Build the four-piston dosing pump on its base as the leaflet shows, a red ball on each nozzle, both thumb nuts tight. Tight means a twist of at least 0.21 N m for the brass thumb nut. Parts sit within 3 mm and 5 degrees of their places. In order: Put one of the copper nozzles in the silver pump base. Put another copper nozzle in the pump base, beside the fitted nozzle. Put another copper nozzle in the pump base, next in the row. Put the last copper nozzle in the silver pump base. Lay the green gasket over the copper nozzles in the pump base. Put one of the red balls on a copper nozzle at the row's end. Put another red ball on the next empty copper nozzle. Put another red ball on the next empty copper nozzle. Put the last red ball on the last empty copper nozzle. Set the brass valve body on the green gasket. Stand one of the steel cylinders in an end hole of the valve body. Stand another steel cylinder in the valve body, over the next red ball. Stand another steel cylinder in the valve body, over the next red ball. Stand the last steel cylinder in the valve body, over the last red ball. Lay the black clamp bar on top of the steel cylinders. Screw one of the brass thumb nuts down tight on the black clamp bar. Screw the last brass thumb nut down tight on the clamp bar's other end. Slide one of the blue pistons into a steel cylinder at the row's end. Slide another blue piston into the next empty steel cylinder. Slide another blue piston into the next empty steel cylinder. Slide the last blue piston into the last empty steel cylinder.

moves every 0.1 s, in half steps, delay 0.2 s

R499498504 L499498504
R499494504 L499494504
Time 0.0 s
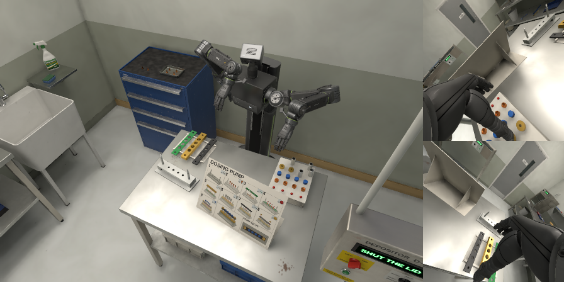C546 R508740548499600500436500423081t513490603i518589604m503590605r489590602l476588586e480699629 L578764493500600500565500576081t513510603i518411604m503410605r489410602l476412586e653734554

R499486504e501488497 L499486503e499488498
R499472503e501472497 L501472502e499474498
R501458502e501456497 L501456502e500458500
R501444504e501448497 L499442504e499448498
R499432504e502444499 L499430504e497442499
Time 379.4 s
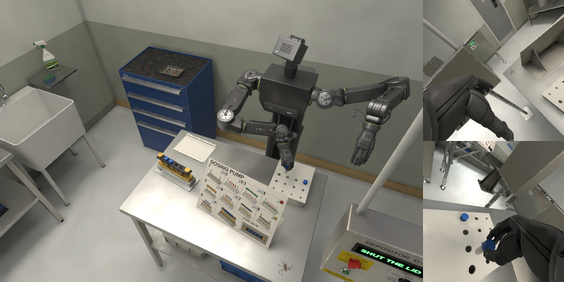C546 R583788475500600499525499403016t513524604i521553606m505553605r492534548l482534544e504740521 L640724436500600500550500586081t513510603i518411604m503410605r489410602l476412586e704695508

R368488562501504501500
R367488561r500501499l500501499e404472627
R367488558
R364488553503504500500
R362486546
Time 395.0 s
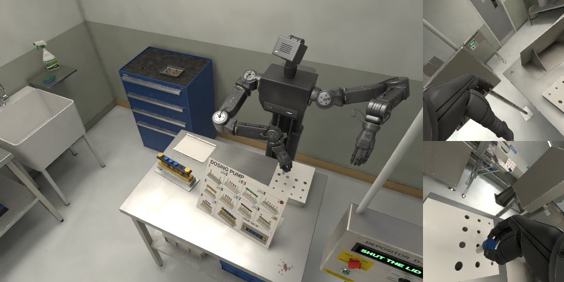C546 R578786471500600499553499415016t513525604i520555605m504553605r492535548l482535543e502749525 L640724436500600500550500586081t513510603i518411604m503410605r489410602l476412586e704695508

R358484539503514500500
R358484536501514501500e422472602
R358484533501512501500e430468605
R358484530500512500500e442470605
R359484526500512500500e451468600
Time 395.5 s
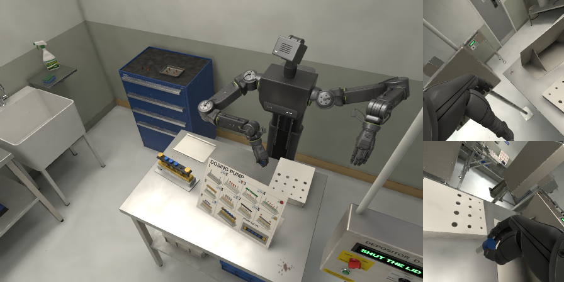C546 R550783478500600500545500411016t513525604i520555605m504553605r491536547l482535543e483746545 L640724436500600500550500586081t513510603i518411604m503410605r489410602l476412586e704695508

R358484522500512500500e461472596
R356484517500512500500t501514496i499493498m501493498r500501500
R356482515500512500500t500512497m501494498
R356482512500514500500t501514496m500493498
R356482509501514501500t501516495i498492498m500492497
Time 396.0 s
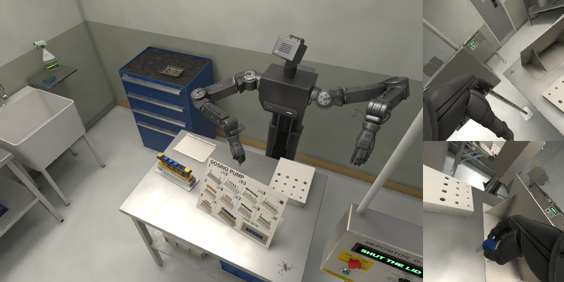C546 R520779483500600500537500407016t513525604i520555605m505553605r491536547l482535543e472740566 L640724436500600500550500586081t513510603i518411604m503410605r489410602l476412586e704695508

R356484506501514501500t502517494
R357484502500512500500i498491497
R359482500499512501500
R359482500499512501500
R357482499499512501500e499490501
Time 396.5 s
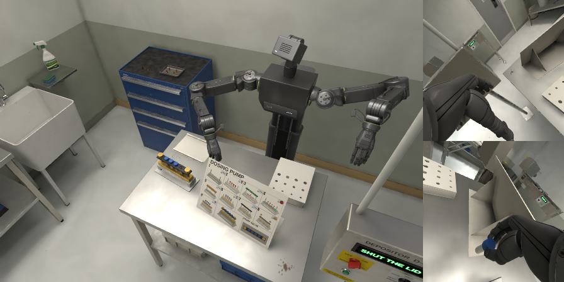C546 R491776483501600500529500404016t512525604i520555605m506554605r491536547l482535543e470737578 L640724436500600500550500586081t513510603i518411604m503410605r489410602l476412586e704695508

R354484499499514501500e498486487
R357486499499514501500
R367496500500512503500
R383508501500512503500
R405526504500510503500
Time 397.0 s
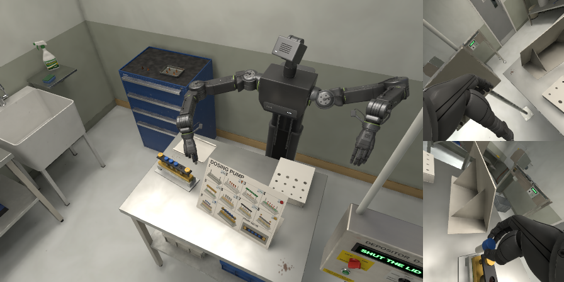C546 R461773483501600500520500402016t512525604i520555605m506553605r491536547l482535543e470734578 L640724436500600500550500586081t513510603i518411604m503410605r489410602l476412586e704695508

R429536504500510503500t502516495m499491496
R455536504
R475528503
R489518503
R494508503500502500500
